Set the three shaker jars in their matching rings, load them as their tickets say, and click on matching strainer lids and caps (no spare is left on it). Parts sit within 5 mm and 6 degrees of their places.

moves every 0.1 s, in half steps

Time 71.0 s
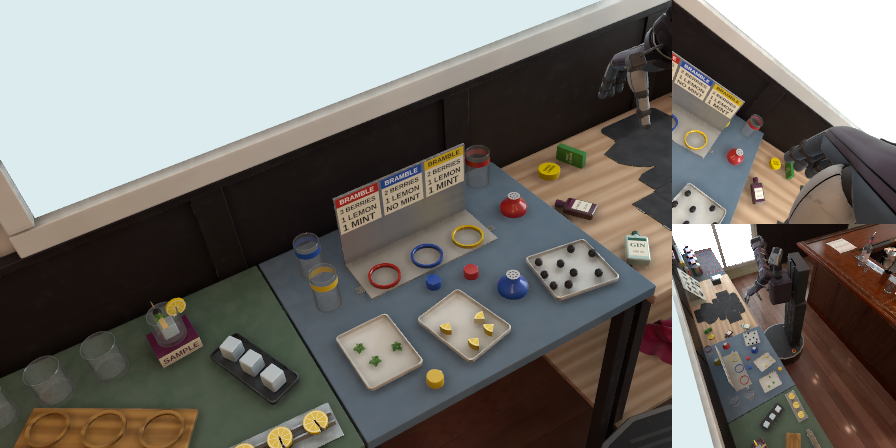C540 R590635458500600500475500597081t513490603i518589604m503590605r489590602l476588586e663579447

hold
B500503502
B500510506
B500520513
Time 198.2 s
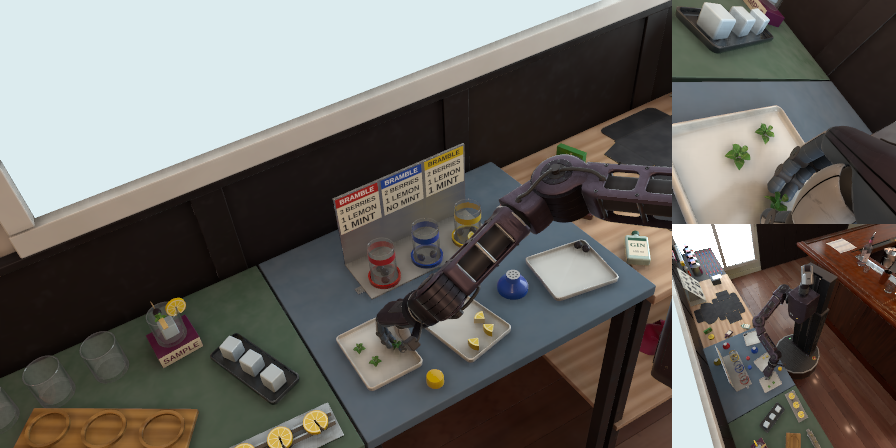C540 R495736438500600500423500564012t513527604i520551605m505552605r492534554l482533548e570667453

R502464500r500501500l501500500e505494510
R502464500r500501498l500500499e507484512
R500476498
R500490498i500499500
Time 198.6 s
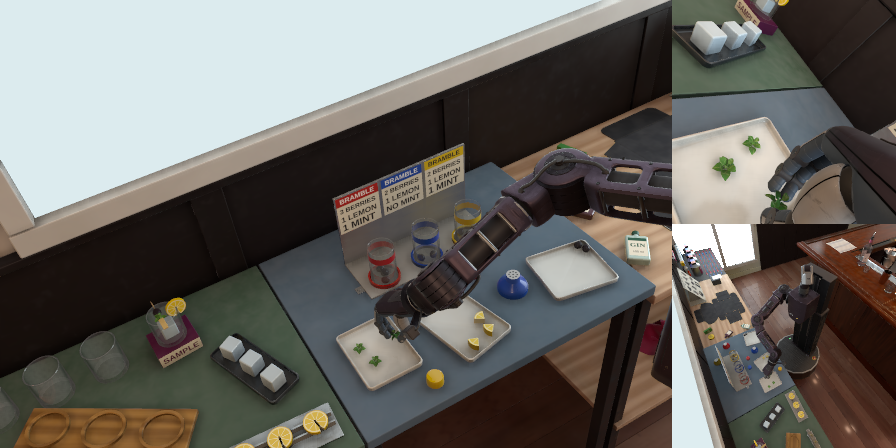C540 R495729438500600500423500564012t513527604i520552605m505552605r492534553l482533548e571665455

Rl500500499
hold
Rt500503500i500497500m500496500r500499502l500500502
hold
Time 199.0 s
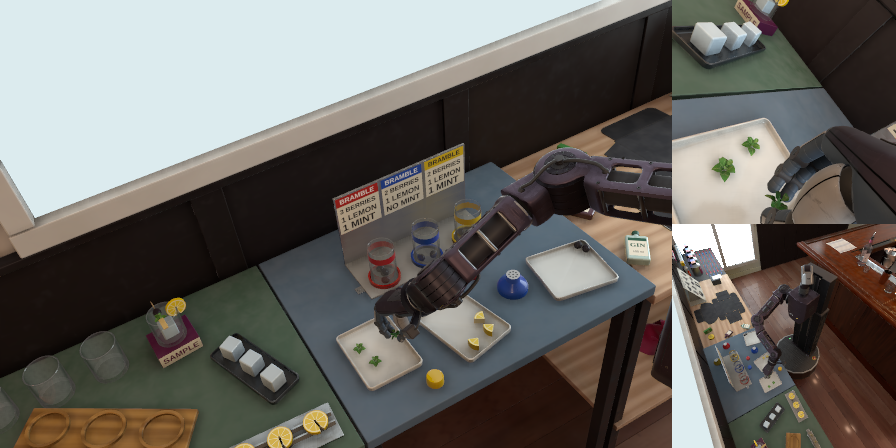C540 R495728438500600500423500564011t513528604i520550605m505552605r492534553l482533548e571665455

Rt500504500i500496500m500496500
Rt500499500i500496500m500501500
Rt500502500i499500500m500499500
Rt500503500i500500499m500498500r500500499l500500499
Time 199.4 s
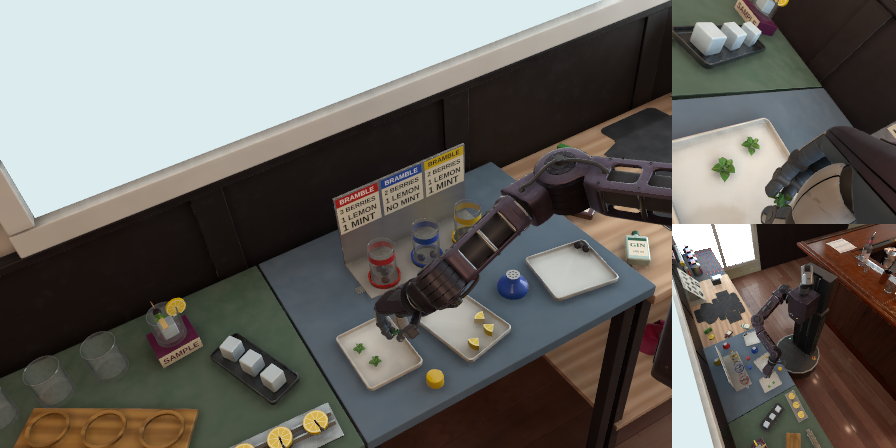C540 R495728438500600500423500564007t513529604i520547605m505550605r492534555l482533550e571665455

Ri500501500l500500498
Rt500504500i501497501m500495500r500500501l501500500
Rt500505500i500497501m500495500l500500501
Ri500494500m500495500
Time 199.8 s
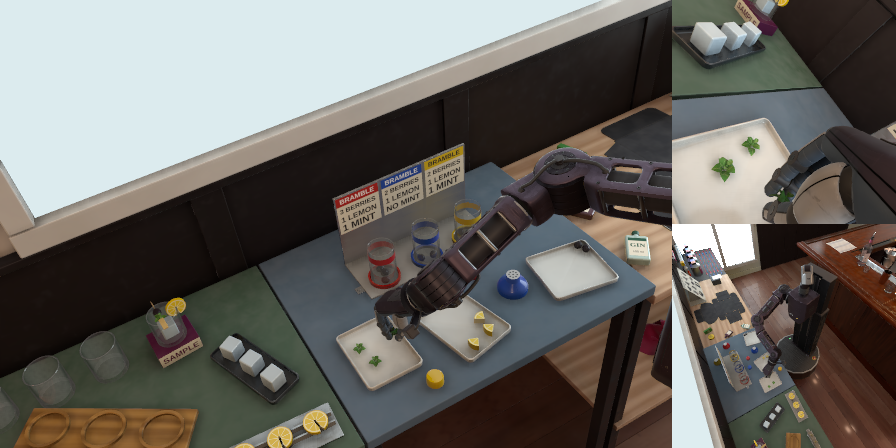C540 R495728438500600500423500564001t513532605i520546606m505546606r492533555l482533550e571665455

Rt500503499i499498499m500499499r499500500
R500496498i499498499r499500498l500500499
R502482502i499498498m500501499l500500498
R506464506i500500499
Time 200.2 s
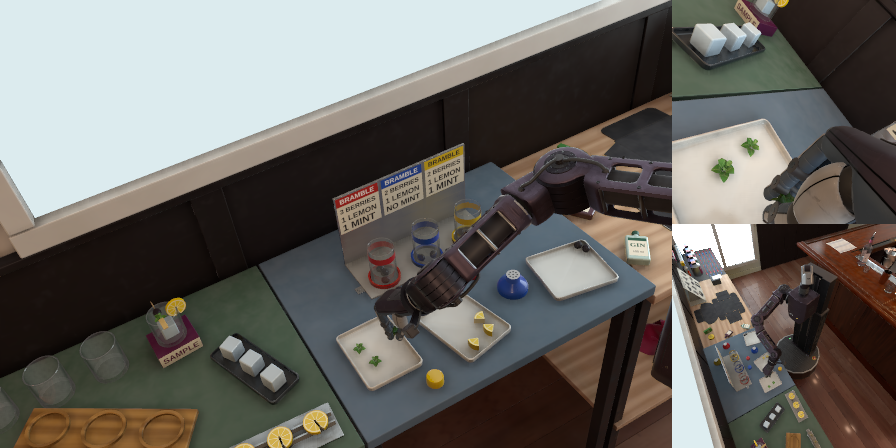C540 R495728438500600500423500564001t512531605i520544606m505544605r491533555l482533550e571664455

R515450521
R524442537
R531442552i500501499m500499500r500501499
R538446562
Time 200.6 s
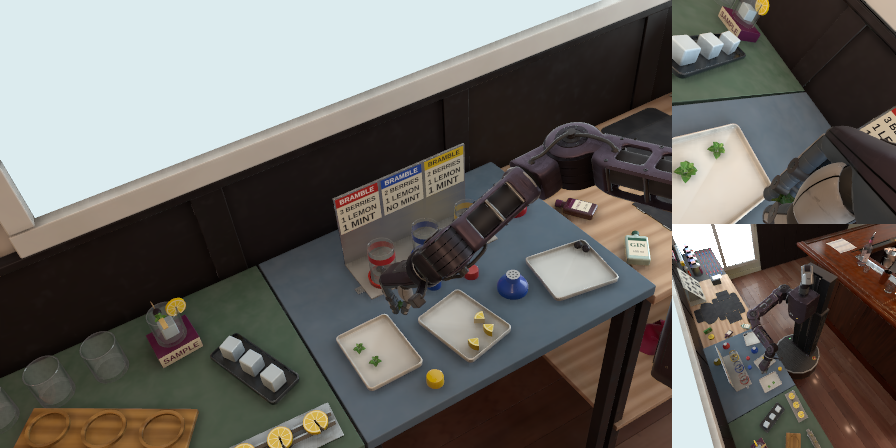C540 R498717444499600500423500564001t512530605i520544606m506545605r491533554l482533548e577657462

R542454568
R544460569
R549466575
R551468583
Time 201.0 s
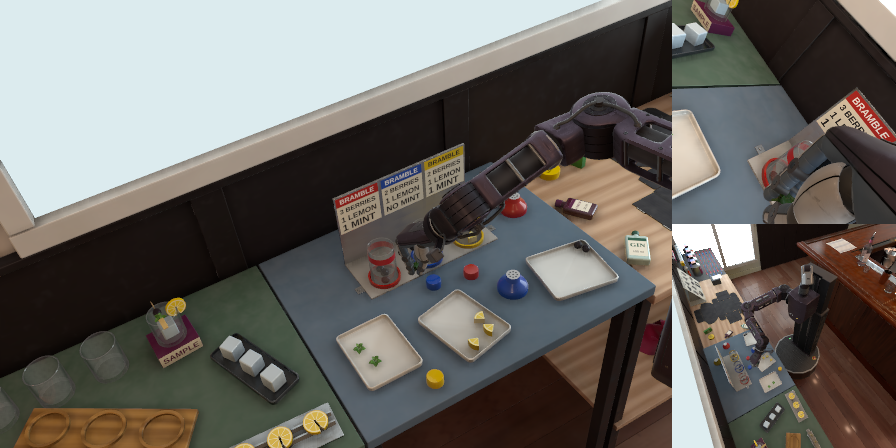C540 R509707460499600500423500564001t512530605i519544606m506544605r491534553l482533548e589651472

R556472589
R556476589
R556480589500500498500
R556482591
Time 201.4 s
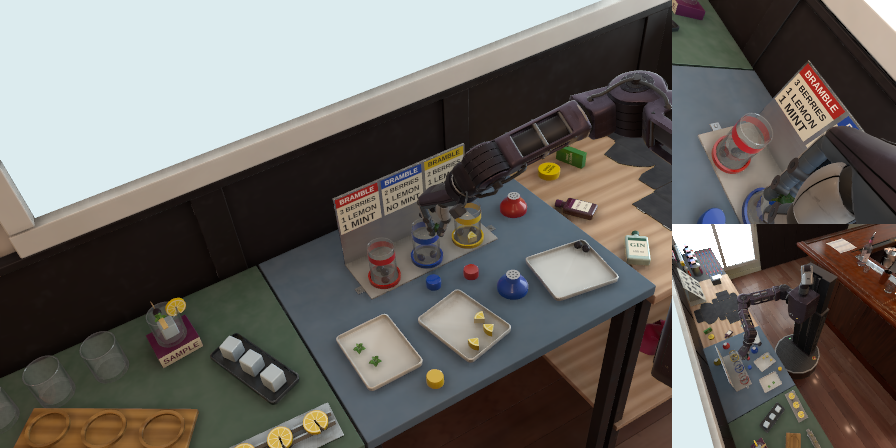C540 R521702479500600500423500564001t512530605i519544606m506544605r491534553l482533548e605647478

R556488591
R556492591
R556498591
R553508585
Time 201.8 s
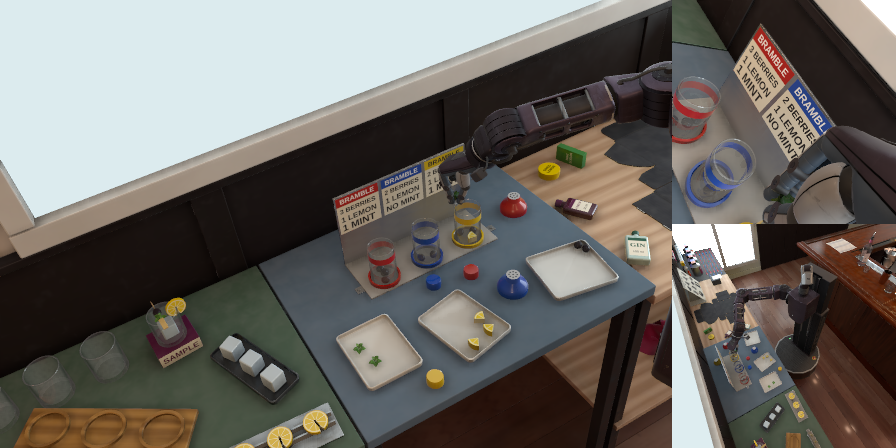C540 R533701499500600500423500564001t512530605i519544606m506544605r491534553l482533548e618647481

R540536562
R522558533
R507558512
R500544500
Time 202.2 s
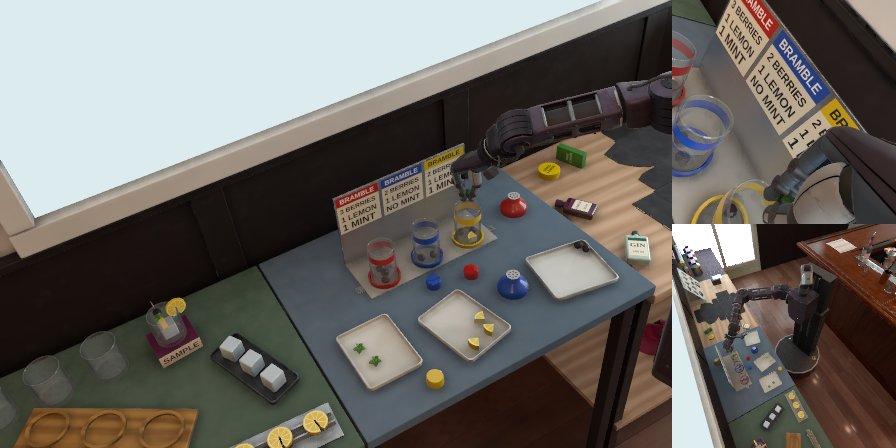C540 R539710508500600500423501564001t512530605i519544606m506544605r491534553l482533548e622652481

R500524498
hold
hold
hold
Rt501502499
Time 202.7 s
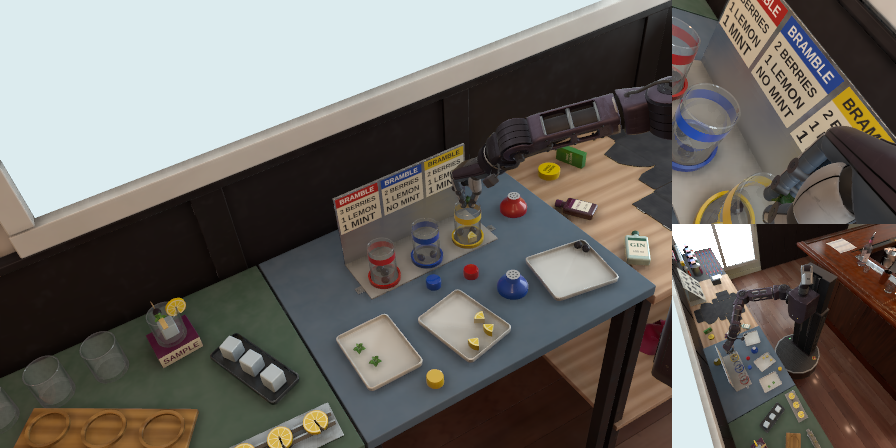C540 R539714508500600500423500564001t512530605i519544606m506544605r491534553l482533548e622654481

Rt499500500
Rt500498500i500502501m500502500
Rt500496500i500507501m500505500
Rt501491499i499514500m500511500r500500501
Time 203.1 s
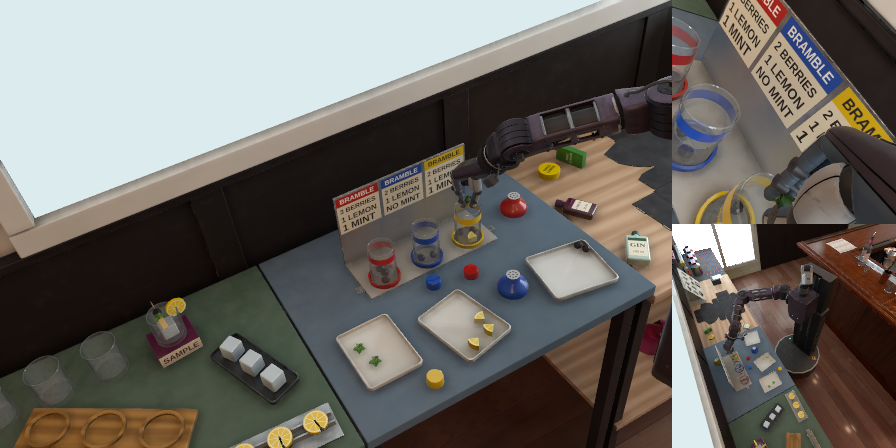C540 R539714508500600500423500564004t511528605i519544606m506545605r491534553l482533548e622654481

Rt501488499i499518499m500514500l500500501
Rt501492500i500512499r500500502
Rt501497500
Ri501500500l501500501
